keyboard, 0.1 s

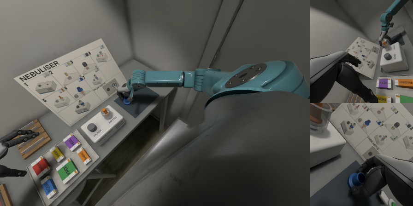R -167 562 422, 0 100 0, -87 0 49, 46, tips 15 17 124, 24 77 125, 6 77 125. L -405 399 84, 1 94 34, -3 34 -94, 96, tips 15 12 123, 21 -106 124, 4 -106 125. Base. Camera 596, 0 82 57, 100 0 0

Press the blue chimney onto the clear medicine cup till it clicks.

R> x1 thumb 0 2 0 index 0 -1 0 middle 0 -1 0
